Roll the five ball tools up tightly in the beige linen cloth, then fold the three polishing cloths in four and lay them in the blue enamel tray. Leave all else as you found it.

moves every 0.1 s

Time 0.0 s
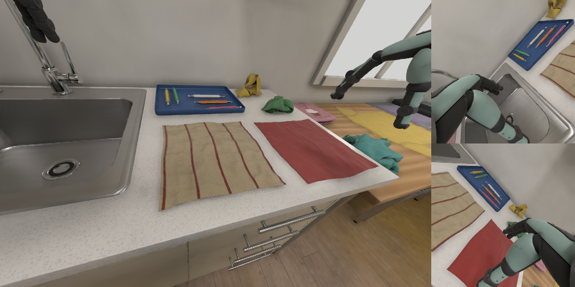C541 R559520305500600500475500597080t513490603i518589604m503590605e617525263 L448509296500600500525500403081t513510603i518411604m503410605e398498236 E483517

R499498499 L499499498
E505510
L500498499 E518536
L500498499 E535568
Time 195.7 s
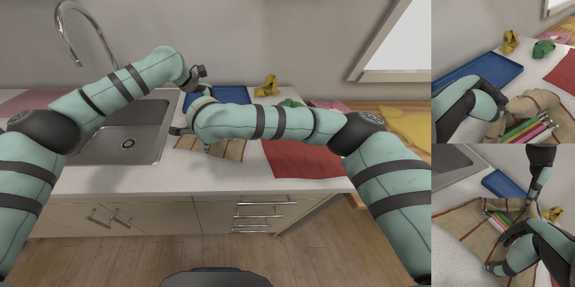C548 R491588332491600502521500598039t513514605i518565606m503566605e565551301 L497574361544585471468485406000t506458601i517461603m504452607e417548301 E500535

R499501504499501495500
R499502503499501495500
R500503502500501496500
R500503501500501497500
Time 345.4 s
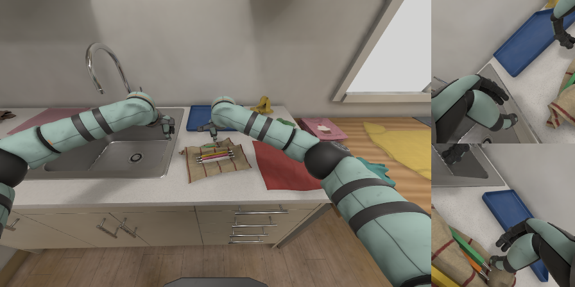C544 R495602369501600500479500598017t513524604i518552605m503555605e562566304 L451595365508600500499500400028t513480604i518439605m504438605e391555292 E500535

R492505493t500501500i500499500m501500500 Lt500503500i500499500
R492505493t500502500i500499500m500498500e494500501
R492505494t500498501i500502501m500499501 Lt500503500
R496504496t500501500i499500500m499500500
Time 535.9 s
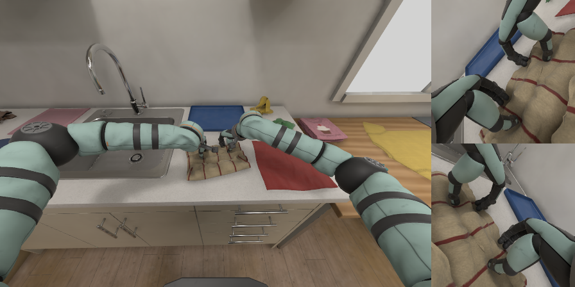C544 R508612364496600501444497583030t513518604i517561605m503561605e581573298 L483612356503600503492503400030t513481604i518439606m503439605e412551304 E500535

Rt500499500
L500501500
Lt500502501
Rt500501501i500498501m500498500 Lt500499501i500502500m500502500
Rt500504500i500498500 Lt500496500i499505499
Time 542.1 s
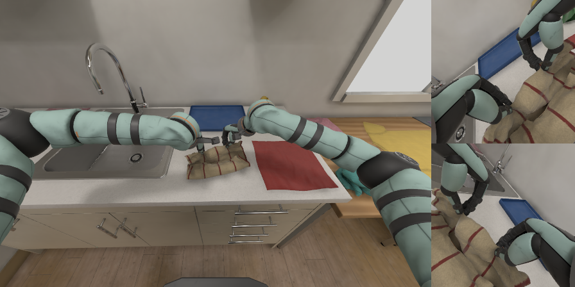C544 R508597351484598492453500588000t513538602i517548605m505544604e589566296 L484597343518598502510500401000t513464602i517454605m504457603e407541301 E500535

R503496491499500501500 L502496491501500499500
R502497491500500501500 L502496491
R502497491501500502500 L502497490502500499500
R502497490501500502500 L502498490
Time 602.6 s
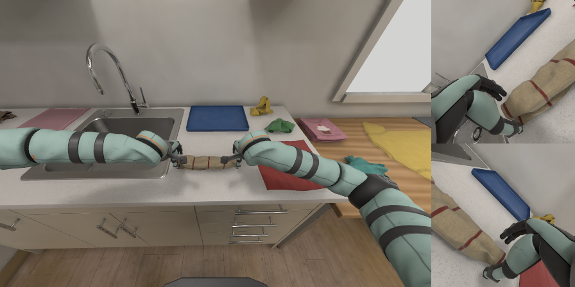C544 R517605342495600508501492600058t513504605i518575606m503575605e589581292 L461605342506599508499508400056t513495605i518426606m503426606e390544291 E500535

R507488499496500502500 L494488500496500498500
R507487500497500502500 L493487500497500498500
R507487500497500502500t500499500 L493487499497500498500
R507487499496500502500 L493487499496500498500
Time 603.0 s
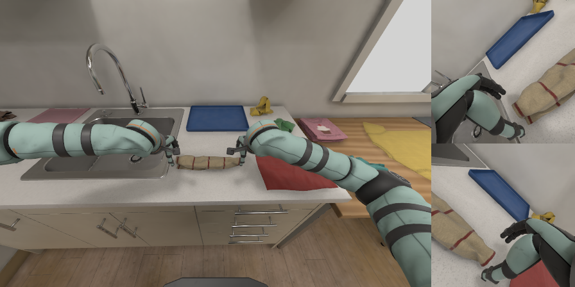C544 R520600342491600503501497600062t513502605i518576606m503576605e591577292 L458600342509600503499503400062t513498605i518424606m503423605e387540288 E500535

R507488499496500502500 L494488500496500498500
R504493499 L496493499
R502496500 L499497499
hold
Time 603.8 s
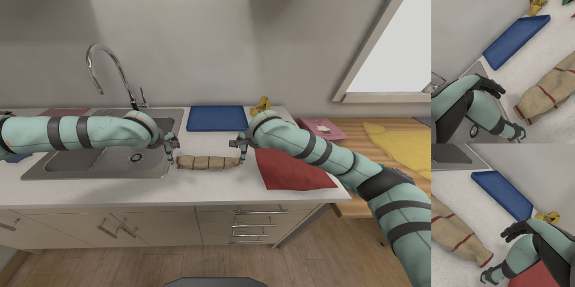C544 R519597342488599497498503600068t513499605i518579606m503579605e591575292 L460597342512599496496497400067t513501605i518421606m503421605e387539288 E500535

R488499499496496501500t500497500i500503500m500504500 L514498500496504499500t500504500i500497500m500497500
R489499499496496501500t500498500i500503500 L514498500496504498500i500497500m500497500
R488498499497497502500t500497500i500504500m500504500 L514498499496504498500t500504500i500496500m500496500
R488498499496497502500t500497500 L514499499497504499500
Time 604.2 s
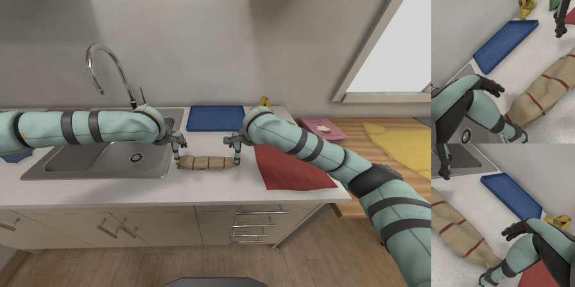C544 R513597342486599490492509599076t513495605i518584606m503583606e587574295 L466597342513599489490491401077t513505605i518416606m503417606e391539291 E500535

R489498500496496501500t500497500i500502500m500503500 L514499499497503499500t500503500i500497500m500496500
R489498500497496501500t500497500i500502500m500503500 L514498500496503498500
R489498499497496502500t500497499i500503499m500504500 L514498500496504498500t500503499i500497499m500496500
R488498499496496502500t500497499 L514498499497504498500
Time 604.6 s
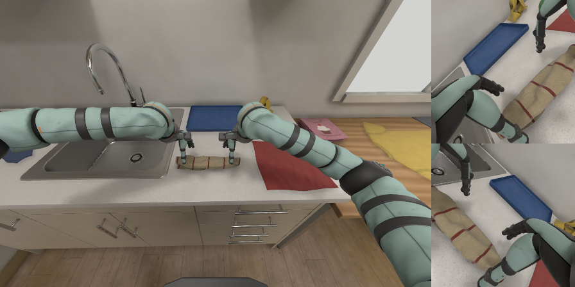C544 R508597342485597483486515598080t513492604i518586605m503587606e583574296 L472597342515597483484485402081t513508604i518414605m503412606e395540294 E500535

R489499499496497502500 L513498499497503498500
R492502499497498501500 L509501500497502499500
R495505500498499501500 L505505499
R497506500 L503507499499501499500
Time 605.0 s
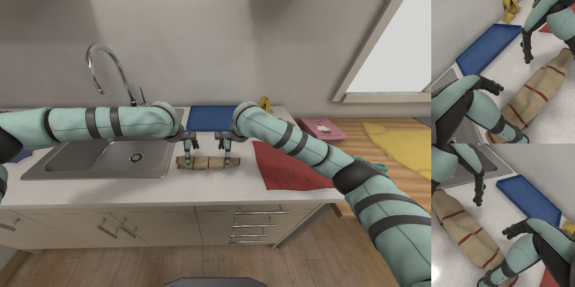C544 R505599342484596479483519597080t513490603i518587605m503588606e580575298 L476599342515597479481482403081t513509604i518413605m503411606e398541296 E500535

R498506499499500501500 L504507499498501499500
R497506499499499501500 L504507499498500499500
R497506499499499501500 L503506499499500499500
R499506499 L502505500
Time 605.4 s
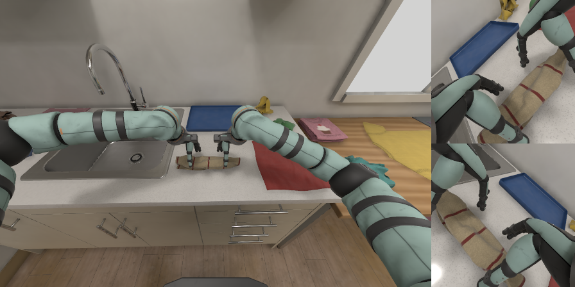C544 R503603342483596477482520596080t513490603i518587605m503588606e579577297 L477603342517596476480480404081t513509604i518413605m503411606e399543297 E500535

R500506499 L501505499e503502502
R500505498 L500506498
R500505498 L500506498
R501506499 L500505499
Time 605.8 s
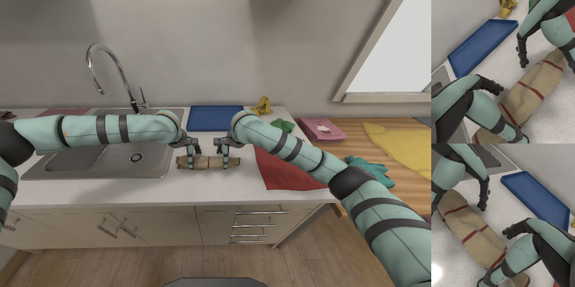C544 R503606342483596477482520596080t513490603i518587605m503588606e579579297 L477606342517596476480480404081t513509604i518413605m503411606e399544297 E500535

R501506499 L500505499
R500505498 L500506498
R500504498 L500505498
R500502497 L500502497
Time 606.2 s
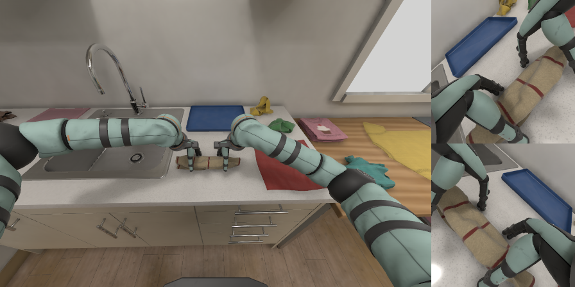C544 R503608342483596477482520596080t513490603i518587605m503588606e579581296 L477609342517596476480480404081t513509604i518413605m503411606e399546297 E500535

R500500495 L500499495
R500499494 L500498494
R500498494 L501498494
R501498494 L501499494
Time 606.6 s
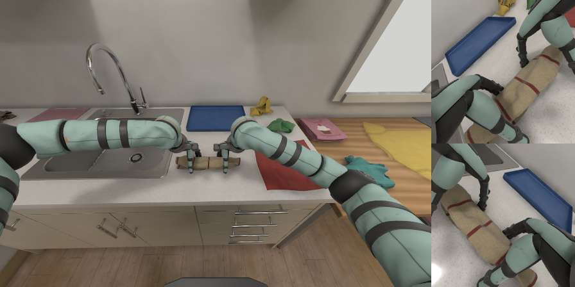C544 R503609340483596477482520596080t513490603i518587605m503588606e580581295 L477609340517596476480480404081t513509604i518413605m503411606e399546297 E500535

R501498494 L500499495
R500498495 L500498495
R500498495 L500498494
R500499494 L500499494
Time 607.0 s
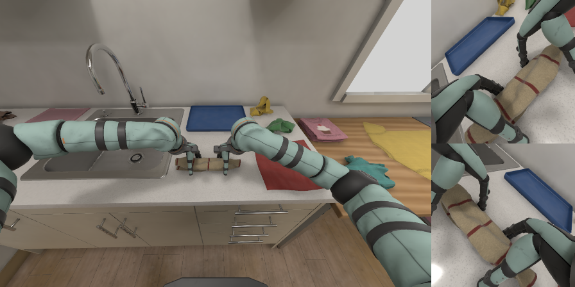C544 R503609338483596477482520596080t513490603i518587605m503588606e581581295 L477609338517596476480480404081t513509604i518412605m503411606e398546297 E500535

R500499494 L500499494
R501498494e499504499 L500498494
R501498494 L501498494
R500499494 L501499494
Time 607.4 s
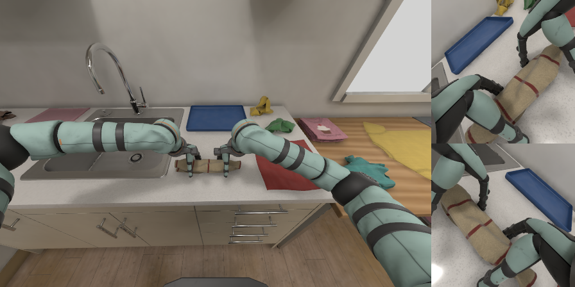C544 R503608336483596477482520596080t513490603i518587605m503588606e581582294 L477608336517596476480480404081t513509604i518412605m503411606e397546296 E500535

R500499494 L500499494
R500498494 L500498494
R500498495 L500498495
hold
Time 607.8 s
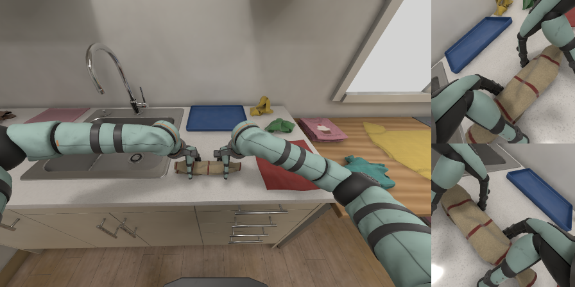C544 R503608334483596477482520596080t513490603i518587605m503588606e582582294 L477608334517596476480480404081t513509604i518412605m503411606e397545296 E500535

L500499498
hold
hold
R500498501t500501501i500501500m501499500 L501498502t500499500m500501500
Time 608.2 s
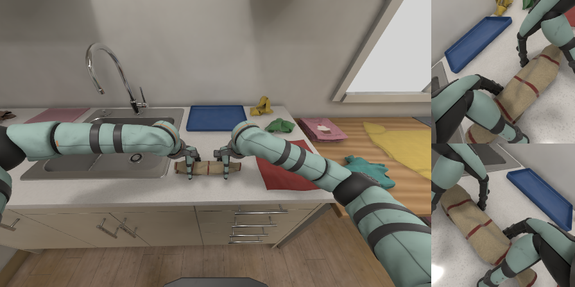C544 R503608334483596477482520596080t513490603i518587605m503588606e582582294 L477608334517596476480480404081t513509604i518412605m503411606e396545296 E500535

R500497504t500502501i499500500 L501497504i500501501m500502500
R500497506 L501497505
R500496505t500503501i500497501m500498500 L500496506t500498501i500503501m500502500
R501491504t500503501i500498501m499500500 L499491504m500502500
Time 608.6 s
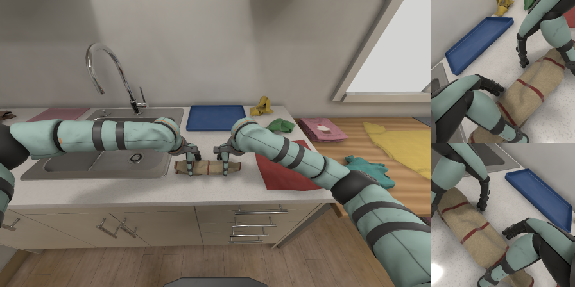C544 R503607337483596477482520596080t513493604i518586605m504587606e581581295 L477607337517596476480480404081t513508604i518414605m503414606e397545296 E500535

R502486503501500500500t500507502i500496501m500498500 L498486503501500500500t500496501i500503500
R503484502502500500500t500503500i500498500m500496500 L498484502502500500500i499500500m500499500
R503484502t500503501i500501500m500499500 L498484502502500500500t500492501i500502500m500501500
R502484502501500500500t500498499i500504499m500499500 L498484502t500497500i500503500m500504500
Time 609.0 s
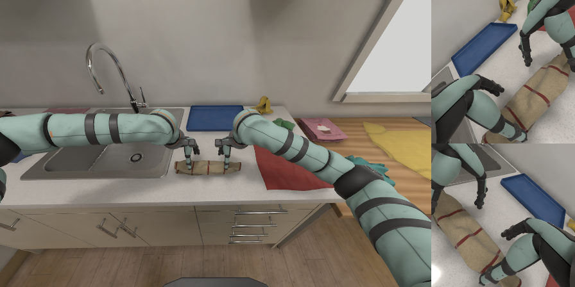C544 R504601338483596478482518597073t513497605i517582607m503585606e581578296 L476601339517596478480482404073t513501605i518417606m503415605e397542295 E500535

R503484502502500500500t500502500i500499499m500496500 L498484502502500500500t500497500
R508485503503501500500t500502499i500495499 L496486502503499501500t500498499i500503499m500504499
R512487502503502499500t500503500i500492499m500496500 L493487502503498501500i500503500m500505500
R514488502503503498500t500503499i500498499m500495499 L492487503503497501500t500497500i500504500m500505500
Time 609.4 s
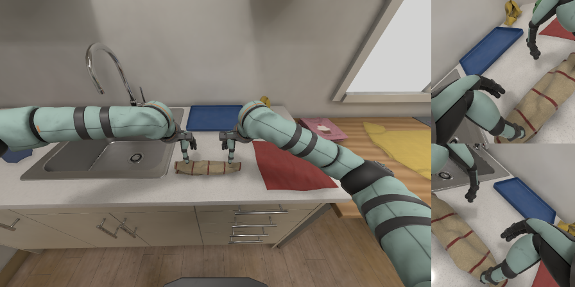C544 R507596340483597482483515597067t513499605i517577606m504581605e584574296 L474596340517597482482485403066t513499605i518421605m503420605e395539294 E500535

R514487502503503498500t500504500i500496500m500495500 L492487502503497502500t500495500i500505500m500505500
R514487503503503499500t500504500i500495500m500495500 L492487502503498502500m500505500
R514487503503502499500t500505500m500495500 L492487503503498502500t500496500i500504500m500505500
R514487502503502498500i500496500m500495500 L492487503503497502500t500496500i500504500m500505500
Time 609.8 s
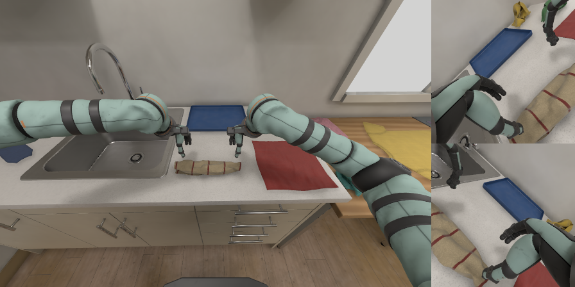C544 R514590342485598488488510599055t513505605i517571605m504573605e588570295 L470590342514598488487490401054t513494605i517427605m503427605e393536292 E500535

R513488502503503498500t500504500i500496500m500495500e505496498 L493489502502497501500t500496500i500504500m500505500
R508492501t500504500m500496500 L496493500t500496500i500504500m500504500
Rt500501500i501500500m499500500 L499496499501500500500t500496500m500501500
Rt500505500i500497500m500498500 Lt500499500m500501500
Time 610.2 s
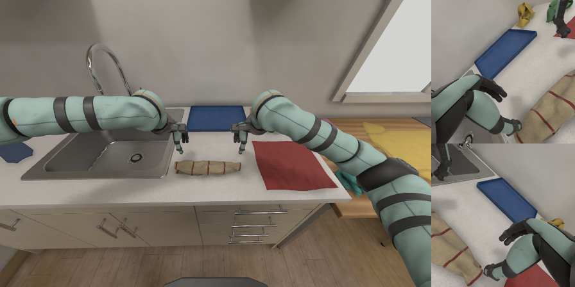C544 R517588343486599490491509599048t513508605i518568605m503570605e590569295 L468588343514598490488491401046t513489605i517431605m503431605e392534291 E500535

Rt500502500i500499500 Lt500496500i500503500m500502500
Rt500504500i500497500 Lt499500500i500501500m500501500 B500499500
Rt500501500i500501500 Lt500501500 B502491500
B506478501
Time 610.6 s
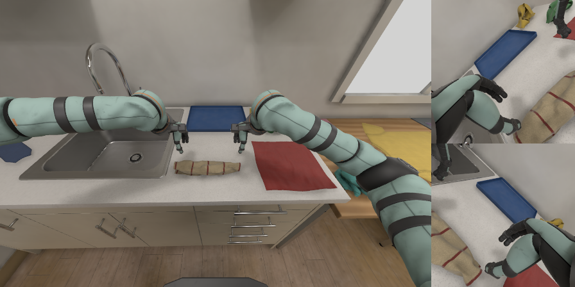C544 R518588343487599490491508599044t513511605i518567605m504568605e591569295 L469588343515598490488492401044t513489605i517433606m503432605e394534291 E500535

Rt500499500 Lt500501500 B510464501
B512453501
B513448501
B513450501
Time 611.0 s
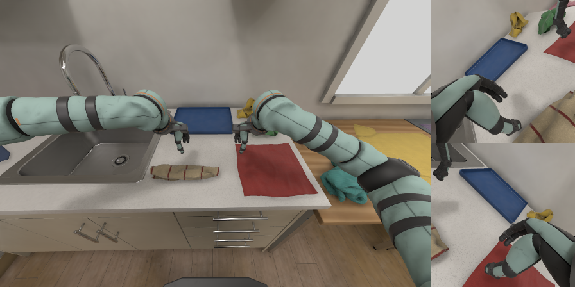C544 R517589343486598490491509599045t513510605i518568605m504568605e586569294 L469588343514599490488491401045t513489605i517433605m503432605e389534291 E500535

B511456501
B508467501
B505482500
hold
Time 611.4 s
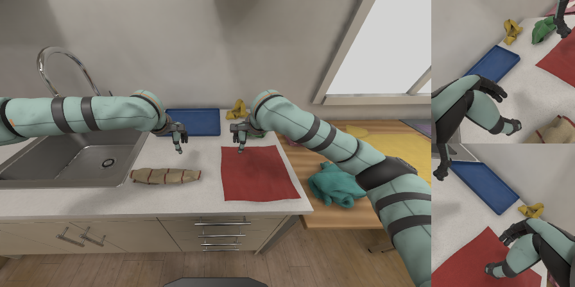C544 R516588342486598490490508599045t513510605i518568605m504568605e587568295 L467588343514599490488491401045t513489605i517433605m503432605e389534290 E500535

hold
hold
hold
hold
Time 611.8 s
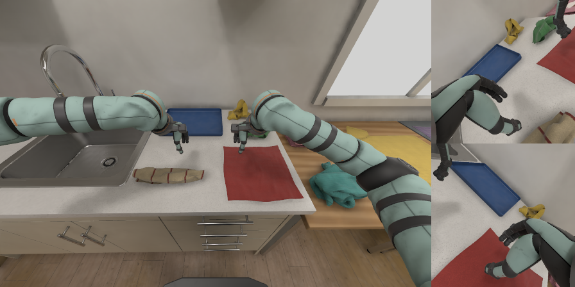C544 R517588343487599490491509599045t513510605i518568605m504568605e590569295 L469588343514598490488491401045t513489605i517433605m503432605e393534291 E500535

hold
hold
hold
hold
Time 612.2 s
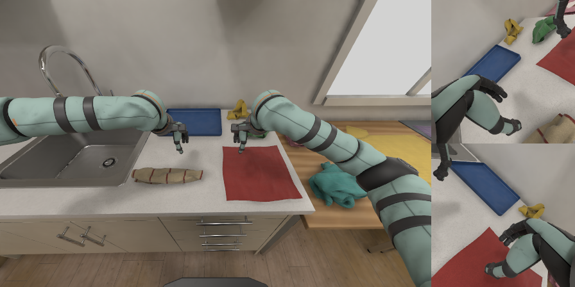C544 R517588342486599490491509599045t513510605i518568605m504568605e589569295 L468588343514598490488491401045t513489605i517433605m503432605e392534291 E500535

hold
R505500503501494500500t500501500i500499500m500499500 L513500492501506500500t500499500m500501500
R510501508502487500500i500499500m499500500 L526501486502512501500m500501500
R512501510502485500500t500505500i500497500m500499500 L530501484502514501500t500495500i500503500m500502500
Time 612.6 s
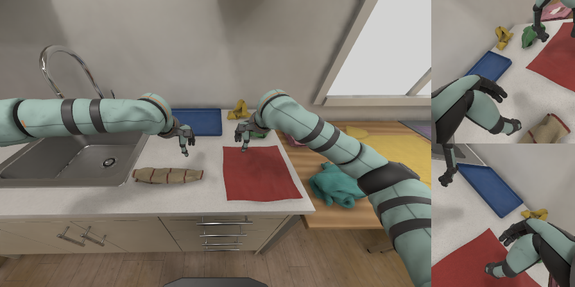C544 R520589345488599490478507597044t513511605i518567605m503568605e591571294 L476589339512599490477493403043t513489605i517433605m503433605e395535293 E500535

R511501510502485499500t500502500i500498500m500498500 L530501484502515501500t500498500i500502500m500502500
R510501509502486499500t500503500i500498500 L529501484502515501500t500496500i500503500
R510501509502486499500t500507499i500495499m500496499 L529501484502514500500t500499500i500501500m500502500
R510501509502485499500t500501500i500499500m500499500 L529501484502514500500m500501500
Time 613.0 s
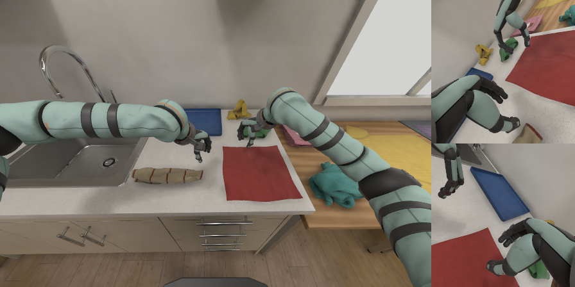C544 R524590350491599490457505590034t513517604i518563605m503565605e593574292 L488590332509599491456496410038t513485605i517435606m503435605e401537297 E500535

R510500509502485500500m500499500 L528501484501514500500i500501500
R510501509502486500500 L528501484501514500500m500501500
R511501509502485499500t499500500i500499500m500498500 L529501484502514501500t500499500i500502500m500502500
R510501509502485499500t500504500i500497500m500499500 L529501484502514501500t500496499i500503499
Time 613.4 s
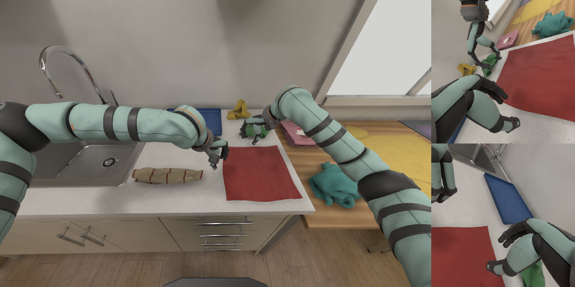C544 R529591354494599491437503578036t513515605i518563605m503564605e593576291 L501591326505600492437497422036t513485605i517437605m504436605e409539301 E500535

R510501509503486499500t500501500i500498500m500498500 L528501484502514500500t500498500i500502500m500502500
R510501509503486499500t500503500i500498500m500499500 L528501484502514500500t500497500i500503500
R509501508502485499500t500499500i500501500 L527501484502514500500t499500500i501500500
R506504505502485500500 L523504487502515500500t500501500i500499500
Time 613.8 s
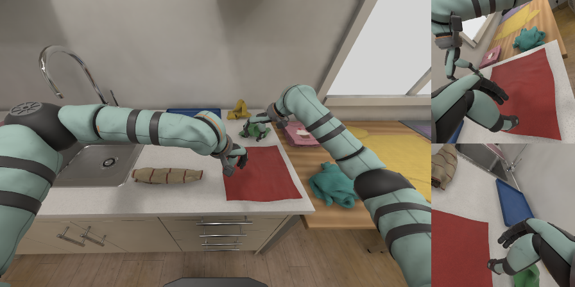C544 R534592359497600494421501562032t513517605i518562605m503563605e591576292 L513592319503600494422498438032t513483604i518439605m504438605e419541305 E500535

R502507502502485500500t500499500i500501500m500499500e490507503 L518507491502515499500t500501500i500499500
R500508501502486500500i500499500 L516509492501514499500
R500508501502486500500i500499500 L516509492501514499500
R501509501502485500500 L516509492502514499500
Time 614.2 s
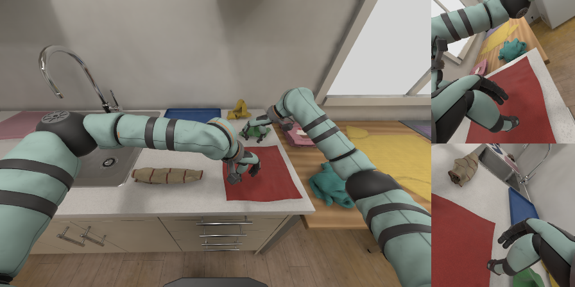C544 R534596360497600496411500545033t513516605i518562605m503562605e588579293 L520596316502600495411500454033t513483604i518438605m504438605e425546306 E500535

R501509501502485500500t500501500 L517508492502514499500t500499500
R501508501502486500500 L517508491502514499500m500501500
R501508501502486500500 L516509492502514499500
R501508500502486500500 L516509492502514499500
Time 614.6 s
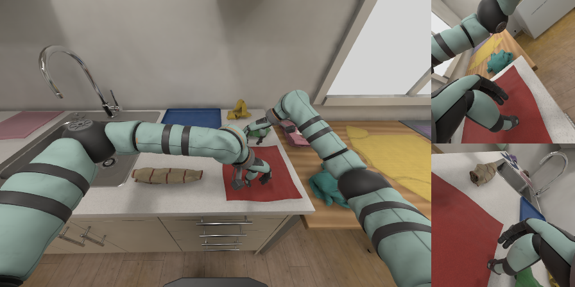C544 R535602361498600498402498521032t513517605i518562605m503562605e584579294 L529602313502600498403502478032t513483604i518438605m504439605e431552307 E500535

R501508500502486501500 L516509492502515499500
R501508501501485501500 L517508492502515499500i500501500
R501508501501486500500 L515508492502513500500
R500504499501492499500 L508504495501508500500
